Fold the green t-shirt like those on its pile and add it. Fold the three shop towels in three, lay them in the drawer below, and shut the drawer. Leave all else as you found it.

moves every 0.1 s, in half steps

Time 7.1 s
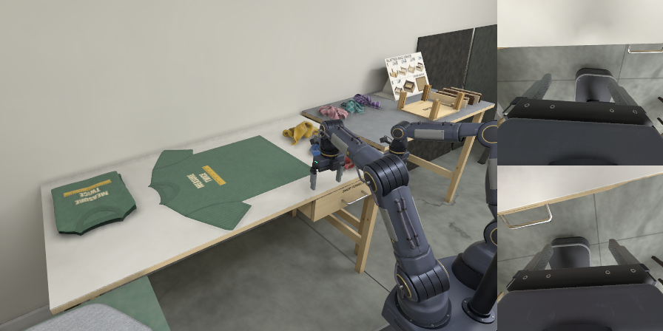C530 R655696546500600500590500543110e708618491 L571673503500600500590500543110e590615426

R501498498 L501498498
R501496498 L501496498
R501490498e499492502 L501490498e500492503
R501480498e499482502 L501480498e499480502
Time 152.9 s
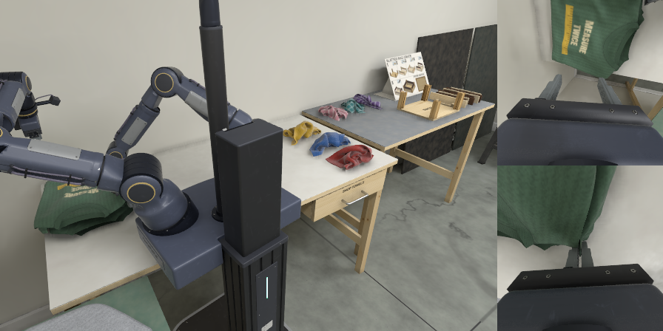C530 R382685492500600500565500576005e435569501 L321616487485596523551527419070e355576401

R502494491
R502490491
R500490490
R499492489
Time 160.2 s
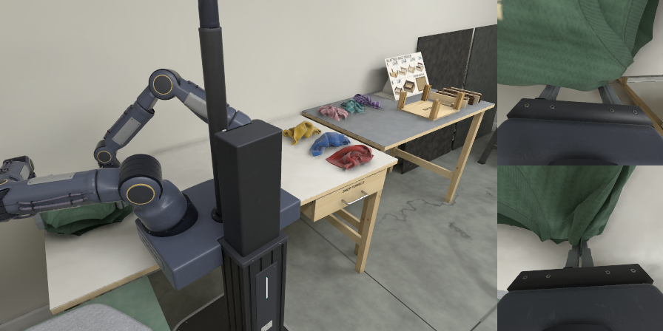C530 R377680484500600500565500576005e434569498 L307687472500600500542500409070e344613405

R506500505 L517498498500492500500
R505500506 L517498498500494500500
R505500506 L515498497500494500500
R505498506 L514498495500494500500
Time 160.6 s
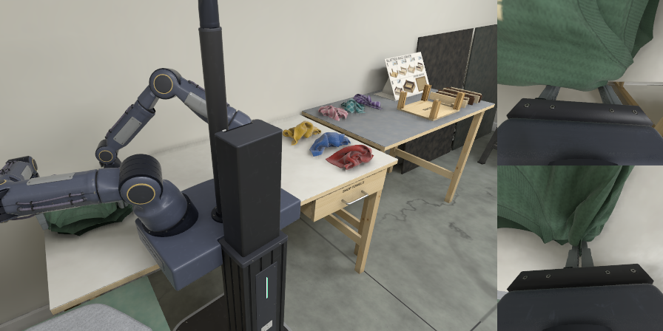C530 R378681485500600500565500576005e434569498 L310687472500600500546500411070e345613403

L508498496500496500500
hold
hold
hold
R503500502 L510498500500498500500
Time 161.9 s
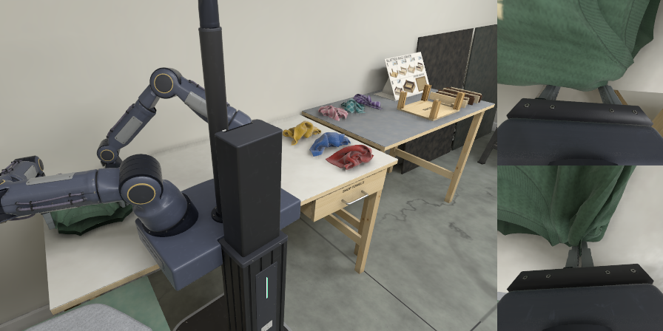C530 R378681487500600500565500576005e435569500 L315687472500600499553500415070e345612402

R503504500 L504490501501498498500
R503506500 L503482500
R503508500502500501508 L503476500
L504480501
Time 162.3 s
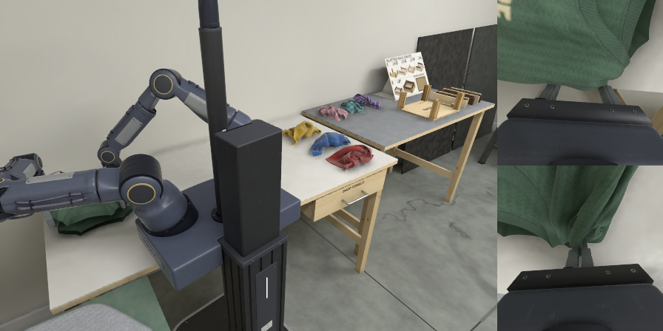C530 R378682487500600500565500576005e434570499 L315684473500600500553500415070e345610401

R503502500500500500510 L506488502
R503500500500500500504 L512494504
L517496508
L511496506
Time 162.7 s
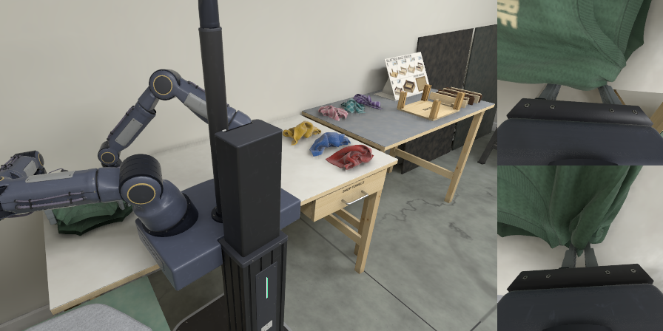C530 R378683487500600501565500576015e434570499 L317683474501600500553500415070e345609402

L501494498
R505496497500500500507 L487490490
R508492493500500500510 L478486483
R511484489 L474484482
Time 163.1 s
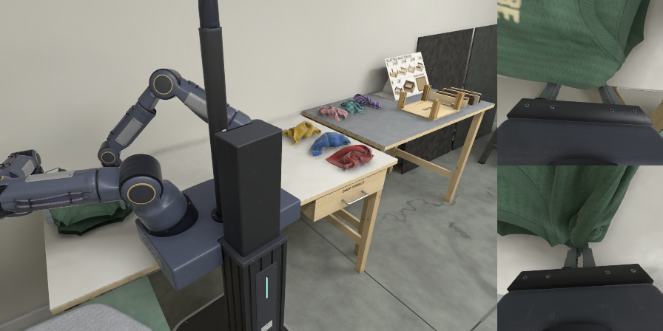C530 R379682486500600501565499576009e434569499 L314681472501600500553500415070e346609401

R514478485499500502511 L475482483
R514474485 L484478488500500503500
R513474490500500500505 L492474494
R510474497500504500500 L498472499503500502500
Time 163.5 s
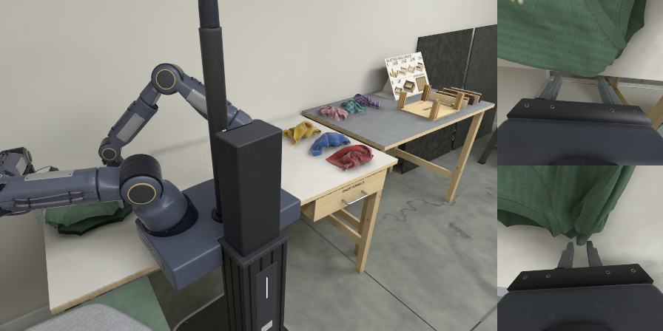C530 R381677484500600500565500576025e437565498 L310677469500600500553500415070e346606400

R508474503500508500505 L502470501
R508470506500510500500 L503466502503500502500
R507468508500510500505 L502462504503500502500
R507468511500510500500 L505458504503500502500
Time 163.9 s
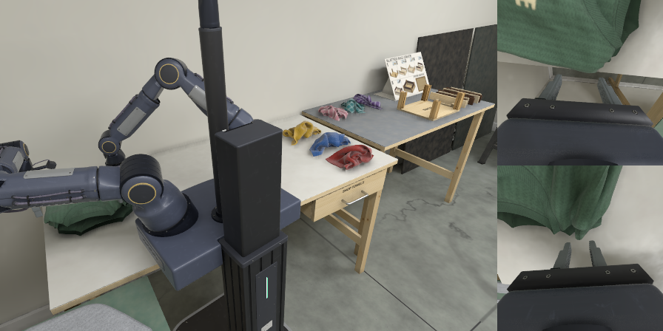C530 R382671485500600500570500572035e440561498 L310670470498600503553503416070e347603399

R506468512500510500505 L505452506505500504500
R506466515500510500500 L507448508e504484495
R506464518500510500505 L508444509504500501500
R505462519500510500500 L510442510504500501500
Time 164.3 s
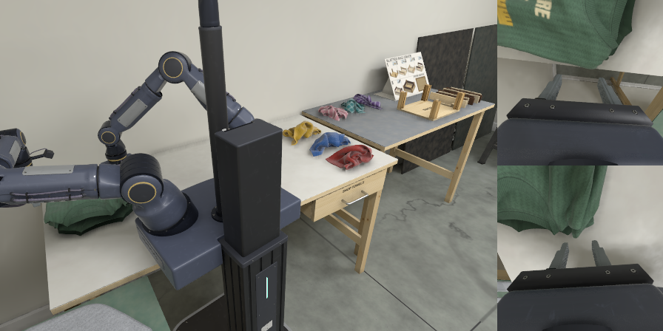C530 R383664488500600500575500566045e444556499 L311659472496600506553507416070e348598398

R506462522500510500505 L513438513503500502500
R505458526500510500500 L516432515503500502500
R503458528500508500505 L518430516503500502500
R502456530500508500500 L521426519503500502500
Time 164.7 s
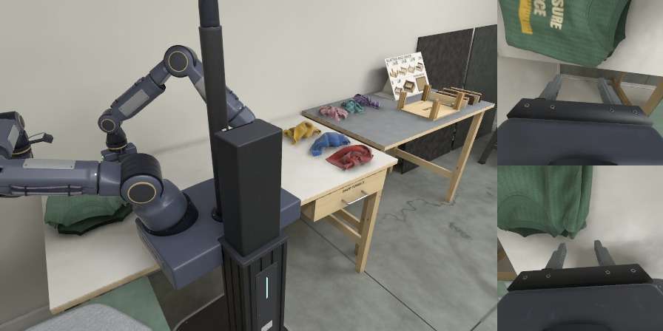C530 R383655494500600500580500560055e448552502 L313645475495600508553510416070e349591398

R500454533500510500505 L524422521505500504500
R499452537500510500500 L528418522
R500454538500510500500 L530422523504500501500
R502472524 L520452516
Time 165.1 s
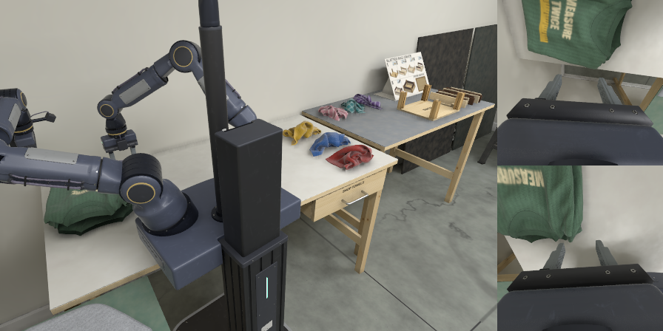C530 R382645502500600500584500554060e452550505 L319628480493599511553513416070e352582401

R502490507
hold
hold
L503498500
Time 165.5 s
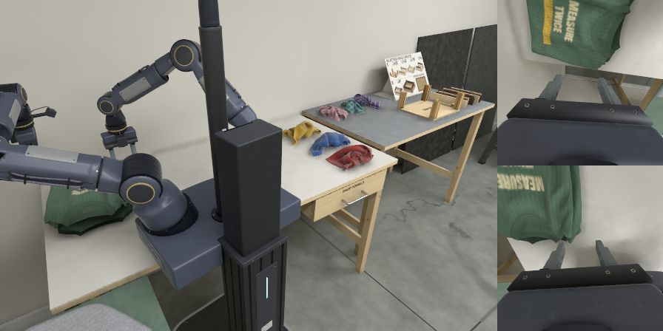C530 R382644502500600500584500554060e452550505 L319627480493599512553514417070e352581401

hold
B499498500
B498492499
R504498501 B495484498
B493475497
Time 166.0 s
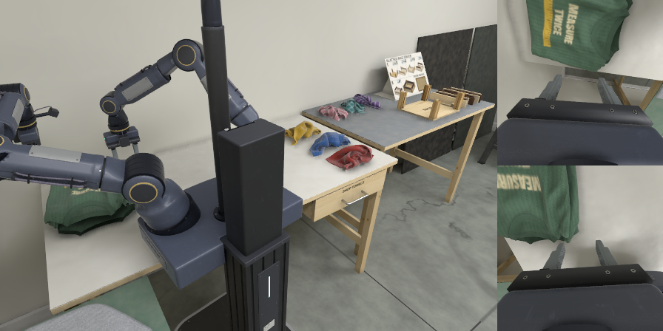C530 R385644504500600500584500554060e456549506 L322627482493599512553514416070e355581403

B490467496
B488460495
B486453494
B485447493
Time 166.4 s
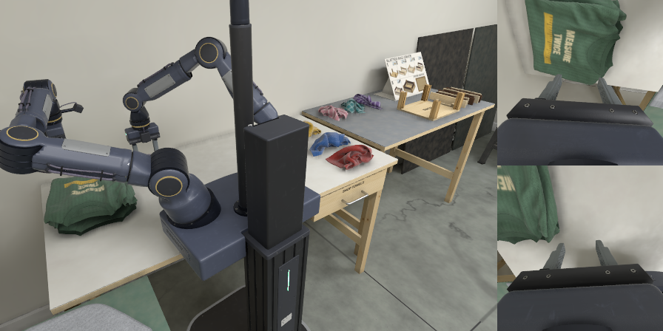C530 R400644511500600500585500552060e474549513 L337627490493599512552514416070e371581411

B483443493
B482439493
B481437492
B480434491
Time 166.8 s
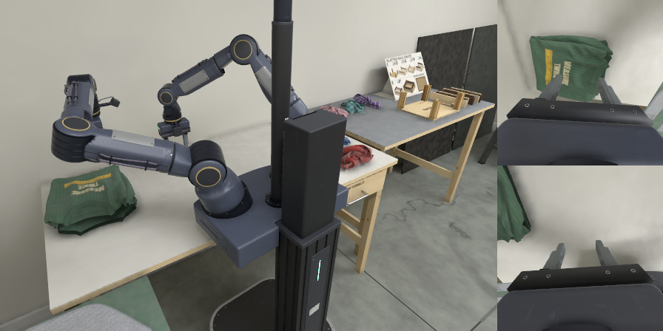C530 R431644524500600500586500550060e501549524 L367627504494599512550514414070e396581424

B480435492
B481434492
B481435492
B482440492
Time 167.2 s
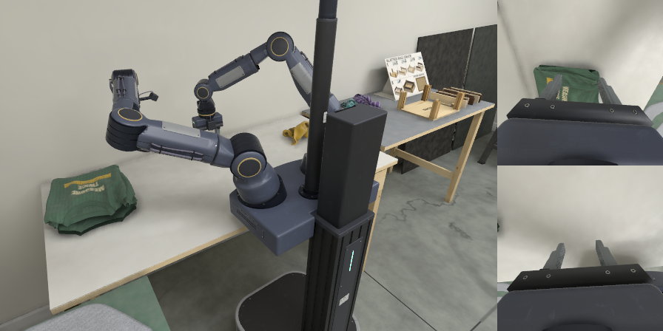C530 R461644536500600500588500548060e531549534 L397626518494599512548514413070e424581437

B483443493
B484448493
B486455494
B488461495
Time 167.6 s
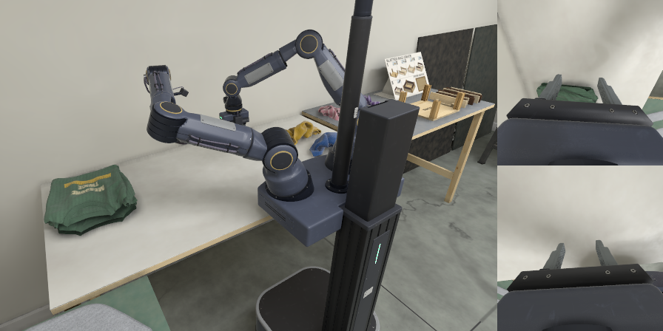C530 R485644545500600500589500546060e555550541 L421626528494599512546514412070e446581447

B491467496
B493475497
B496485498
B498494499
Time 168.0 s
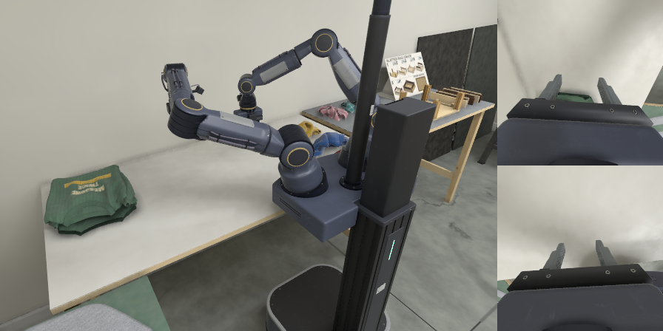C530 R497644550500600500589500545060e567550545 L432626534494599512545514412070e457581452

hold
hold
hold
hold
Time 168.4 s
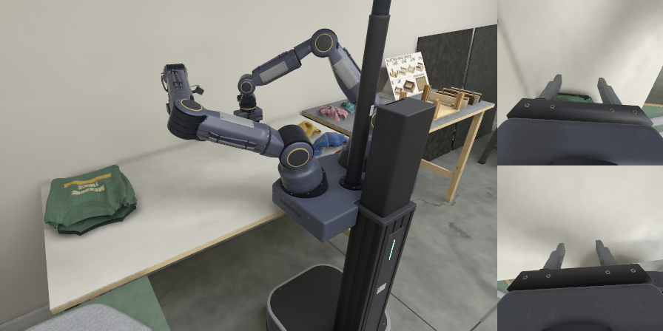C530 R497644549500600500589500545060e567550545 L432627533494599512545514412070e457581452

hold
hold
hold
R521498506
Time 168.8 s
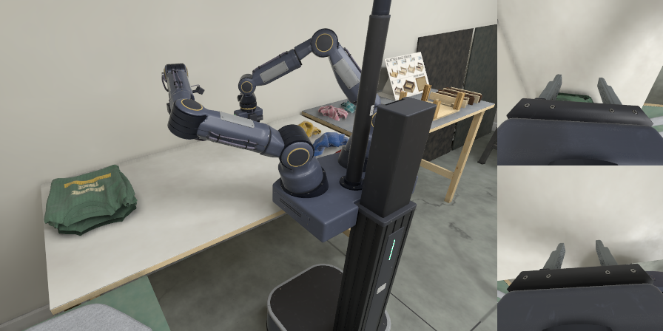C530 R497644549500600500589500545060e567550545 L432627533494599512545514412070e457581452

R540496516
R554496522500498500500
R558496523500498500503
R562496525500498500500
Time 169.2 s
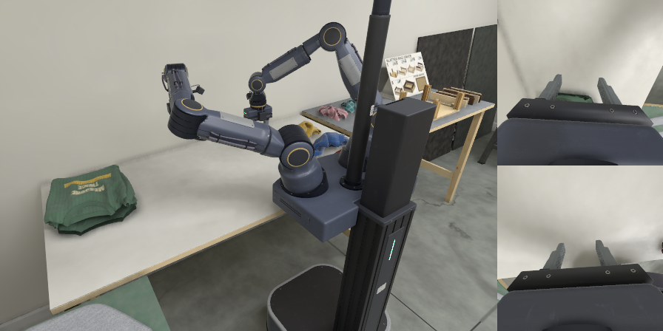C530 R509644555500600500589500546060e575545547 L432627533494599512545514412070e457581452

R569494529500498500500
R575494531
R581494533500498500504
R583496534
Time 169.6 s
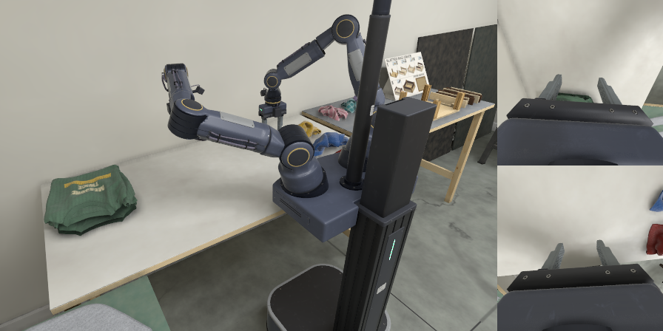C530 R525643562499600500588501548064e587540551 L432627533494599512545514412070e457581452

R587494538500498500500
R590494537500498500500
R593494537501498498500
R593494540501496498500
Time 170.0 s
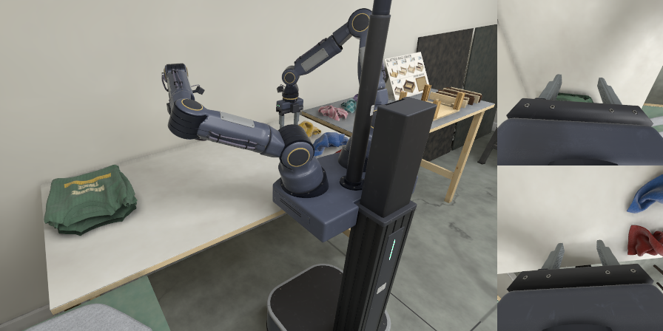C530 R541642570499600500587500549064e602536553 L432627533494599512545514412070e457581452

R595494541498496499503
R594494538
R592494539500498500500
R590496537
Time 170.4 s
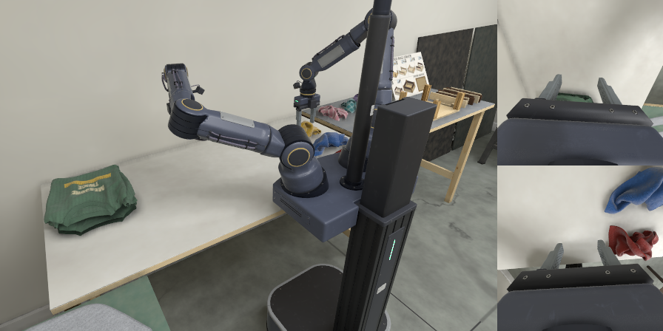C530 R563641580499600500586501551067e617534552 L432627533494599512545514412070e457581452

R590496537501498498500
R584494535
R578494533500498500500
R577496532500498500500
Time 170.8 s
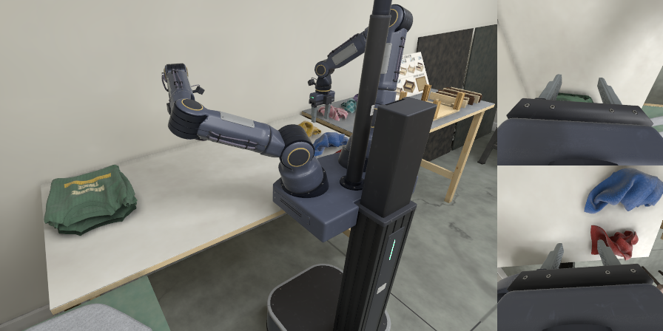C530 R581640588499600500585501552067e629534549 L432627533494599512545514412070e457581452

R573496529501498498503
R563496526501498498500
R559496526500498500500
R552496521
